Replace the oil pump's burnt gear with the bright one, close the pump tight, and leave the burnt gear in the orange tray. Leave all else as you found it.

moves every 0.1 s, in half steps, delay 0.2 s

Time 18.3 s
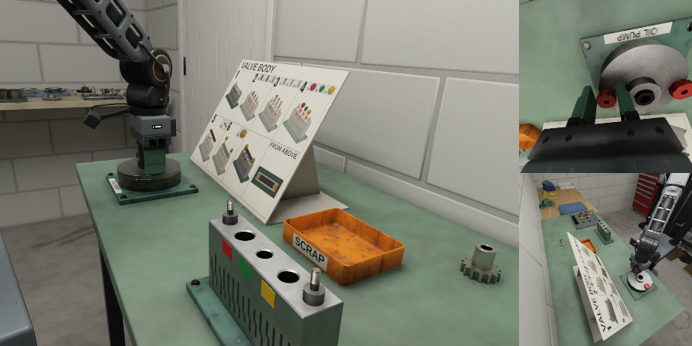C519 R449562423500600500461500592034e420463361

hold
R501500498500496500500
R501500498500472500500
R502500497500442500493
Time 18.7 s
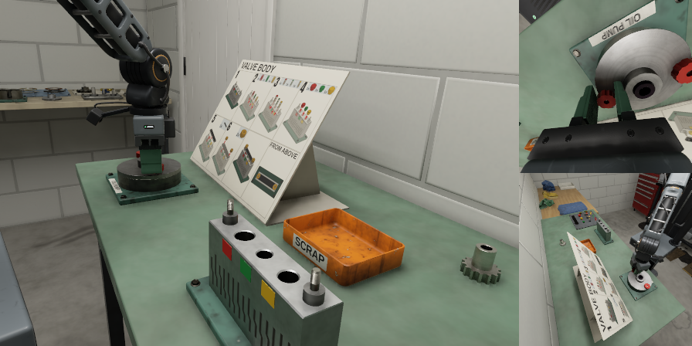C519 R449562423500600500473499596028e420463361

R503500495500410500500
R506500494500390500504
R508500496500382500500
R509500497500380500500
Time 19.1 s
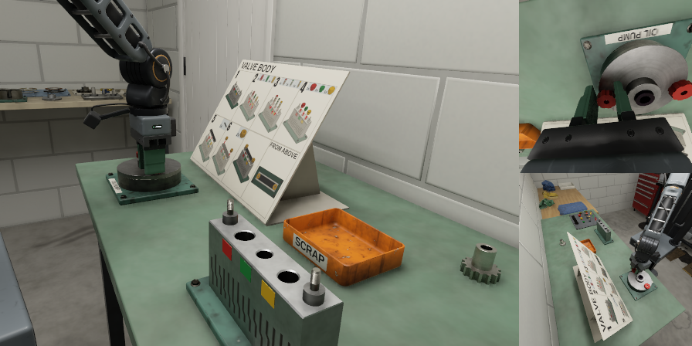C519 R450562422500600500430499572028e420463361

R508500498500380500500
R509500501500378500500
R508500503500378500500
R507500504500380500500
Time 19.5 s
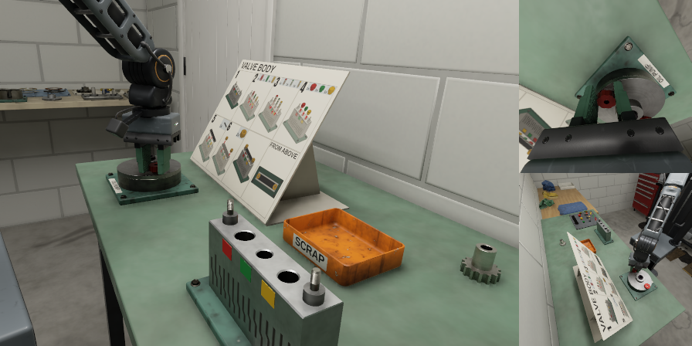C519 R451562422500600501400500491028e420463360

R506500506498380499500
R504500508497378501500
R502500508499378502500
R500500507499380502500
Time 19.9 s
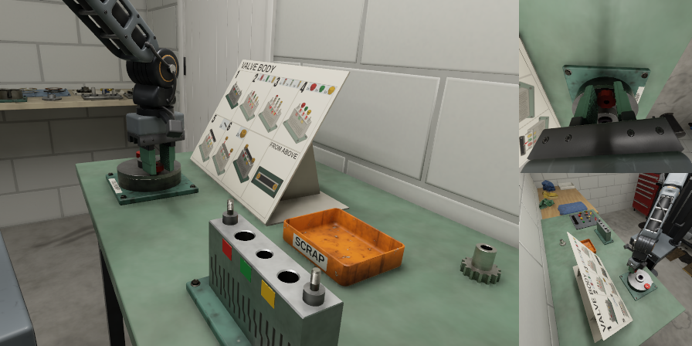C519 R453562423500600500445500417028e421464362

R497500508500380500500
R497500508500382500500
R497500505499400502500
R496500502499424502510
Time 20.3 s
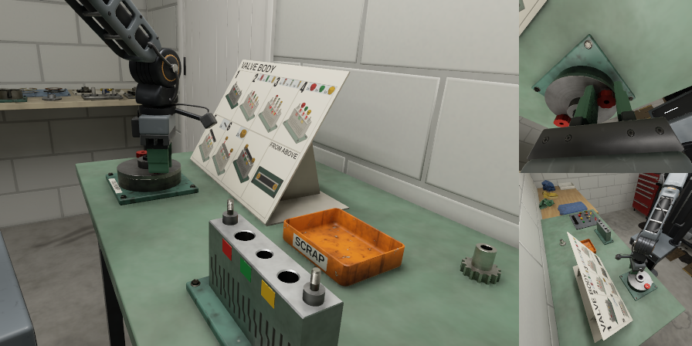C519 R453562424500600500530500405028e421464363

R497500501500456500505
R498500499500482500500
R498500499
hold
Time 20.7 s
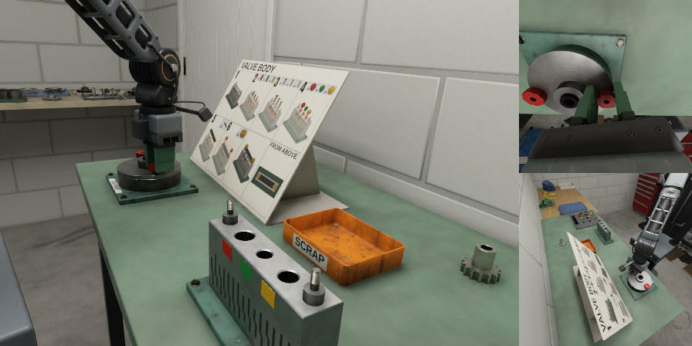C519 R453562425500600500571500429032e421464363

hold
hold
hold
R501500498500528500500
R502500497500560500500
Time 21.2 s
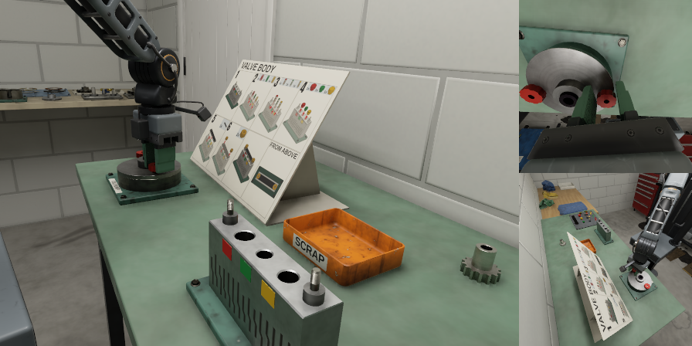C519 R453562425500600500571500430033e421464363

R504500493500590500500
R503500492501610498500
R501500491501618498500
R498500492500620500500
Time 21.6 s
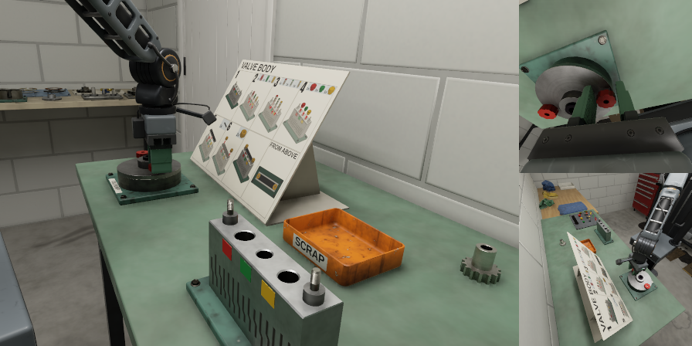C519 R453562424500600500517500402033e421464362

R497500493500620500500
R497500493500620500500
R494498494500620500500
R493498496500622500500
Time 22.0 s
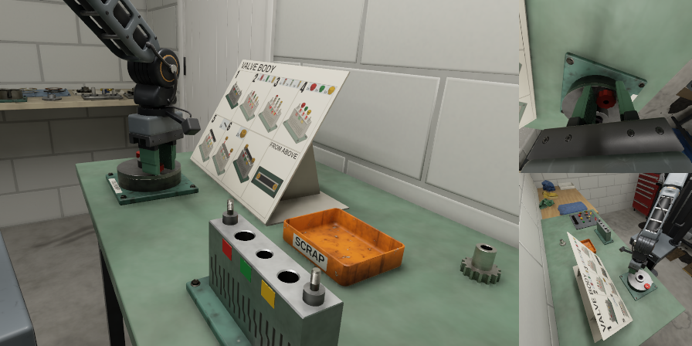C519 R453562422500600500435500424033e421463361

R492500497500622500500
R491502499500620500500
R492500502500620500500
R493500503498622499500
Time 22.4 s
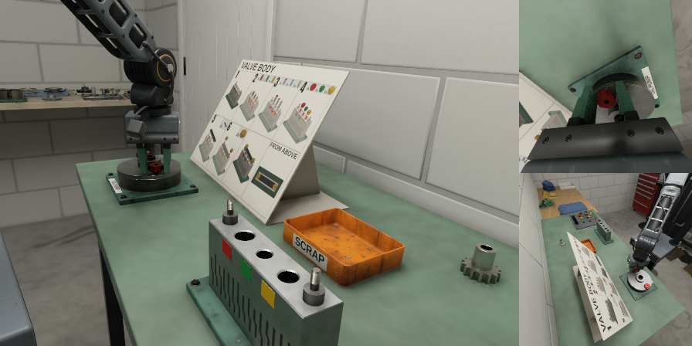C519 R451562422499600500400499504033e420463360

R493500503498622499500
R494500506500616500500
R497500505501598498500
R499500504501576498489
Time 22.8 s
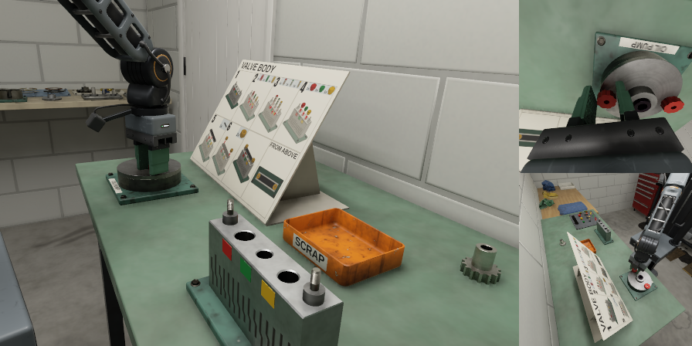C519 R450562423500600500440500580033e420463361

R499500502500546500500
R499500502500518500500
hold
R501500498500496500500
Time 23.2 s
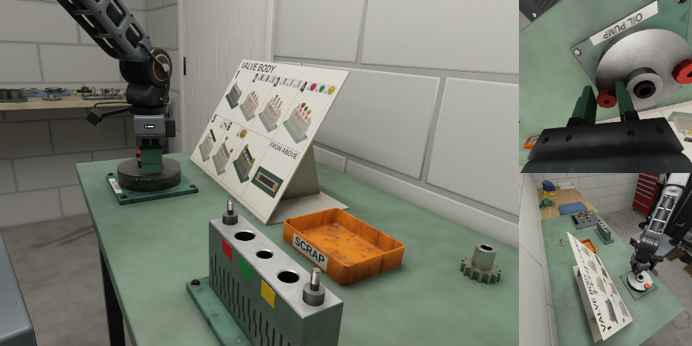C519 R449562423500600500473500596029e420463361

R501500498500472500500
R502500497500442500493
R503500495500412500500
R506500494499390502500
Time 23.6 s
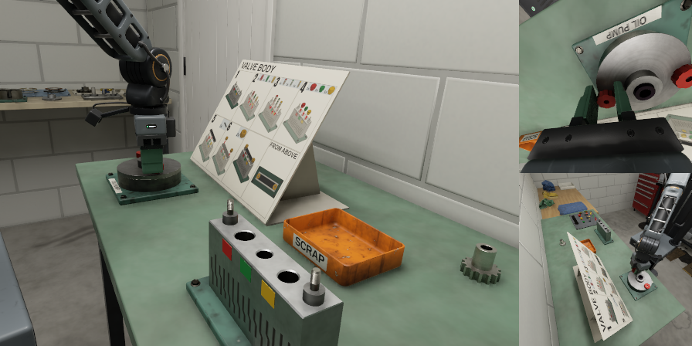C519 R449562423500600500454500589028e420463361

R506500494499380502504
R508500496500380500500
R508500498500380500500
R507500500499378502500
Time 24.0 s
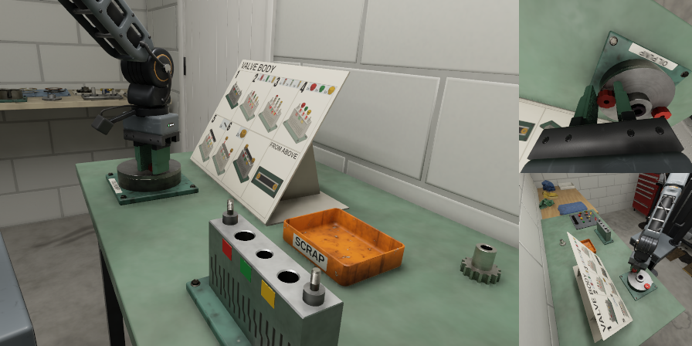C519 R451562422500600500403500524028e420463360

R508500503499378502500
R508500503499380502500
R507500504500380500500
R506500506500380500500
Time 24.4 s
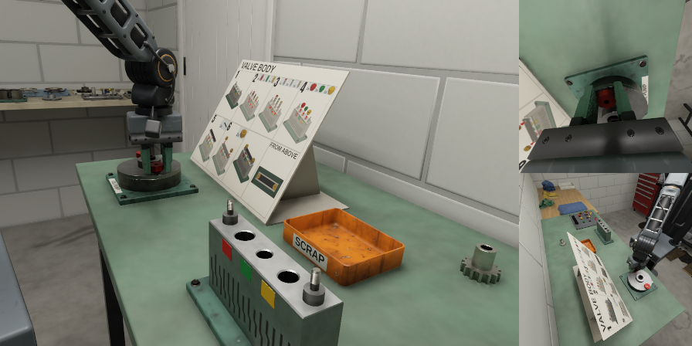C519 R453562422500600500421500439028e421463361

R503500507500378500500
R502500508500378500500
R500500507499380502500
R497500508499382502500
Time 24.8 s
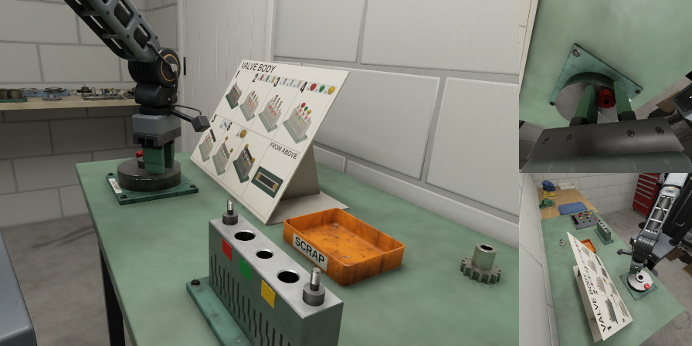C519 R453562424500600500498500400028e421464362

R497500505500400500500
R496500502500424500510
R497500501500456500505
R498500499500482500500
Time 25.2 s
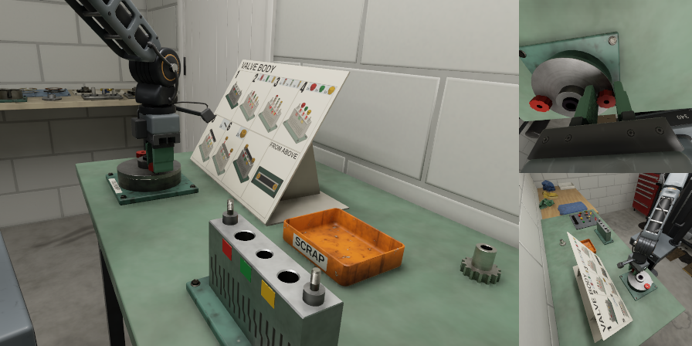C519 R453562425500600500565500424028e421464363

hold
R500500500500504500500
R501500498500530500500
R502500497500558500500
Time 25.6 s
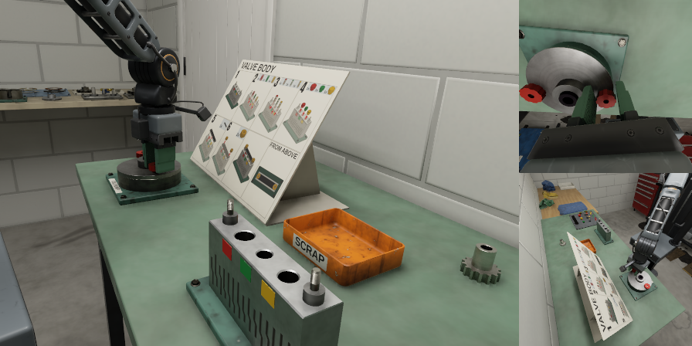C519 R453562425500600500571500429033e421464363

R503498495500588500500
R503500492500610500500
R501500491500618500500
R500500493500620500500
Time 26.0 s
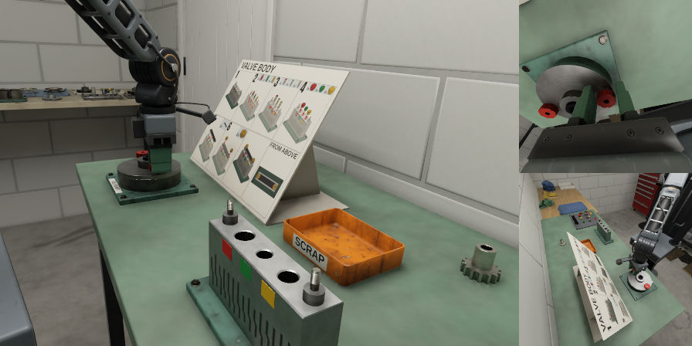C519 R453562424500600500518500402033e421464362

R497500493500622500500
R496500492500622500500
R494498494498620499500
R493500496498620499500
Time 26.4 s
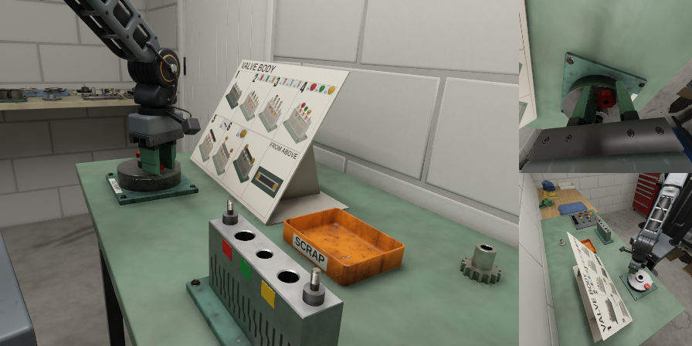C519 R453562422499600500434500425033e421463361

R492500497501620498500
R492500497501620498500
R493500500500622500500
R493500503500622500500
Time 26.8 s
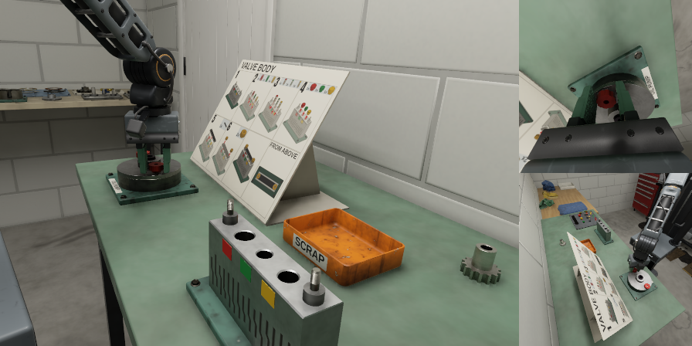C519 R451562422500600500400500504033e420463360

R494500506500620500500
R494500506500616500500
R497500505500600500500
R497500505500578500489
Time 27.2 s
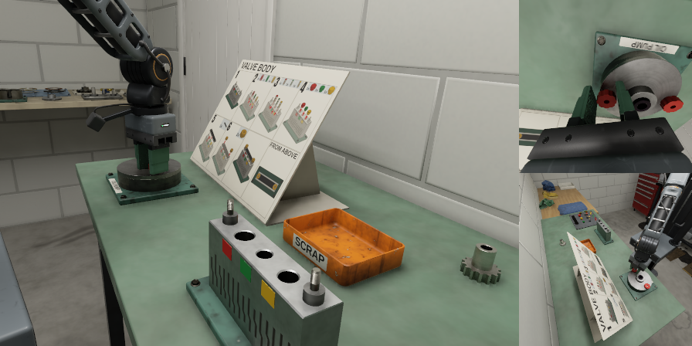C519 R450562423500600500440500580033e420463361

R498500503500544500500
R500500500500516500500
R500500500500504500500
hold
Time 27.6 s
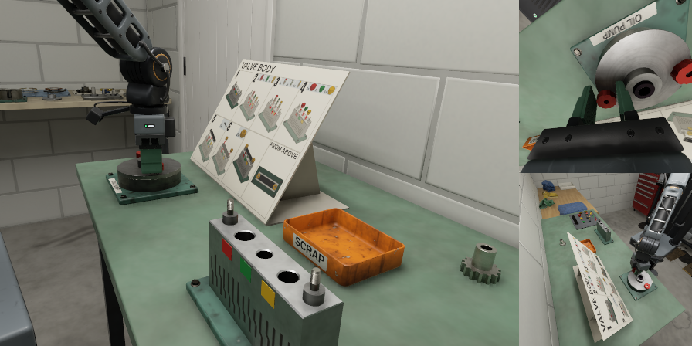C519 R449562423500600500473500596033e420463361

hold
hold
R500500500500500500493
hold
R500500500500500500504
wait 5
R501500498500472500500
R503500495500438500500
R504500493500410500500
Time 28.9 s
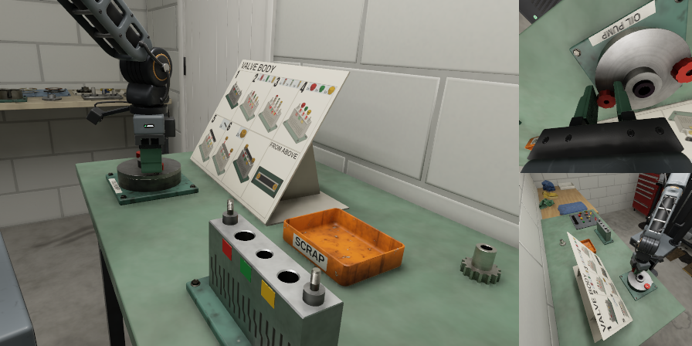C519 R449562423500600500472500596028e420463361

R506500494500392500500
R508500496500382500500
R508500496500380500500
R508500498499378502500
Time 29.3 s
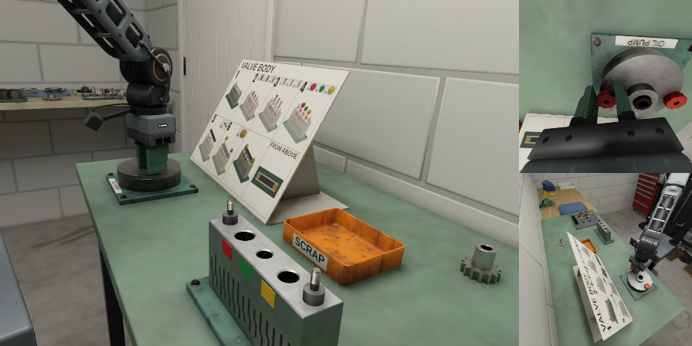C519 R450562422500600500416500555028e420463360

R509500501499378502500
R508500503499380502500
R507500504500380500500
R506500506500378500500
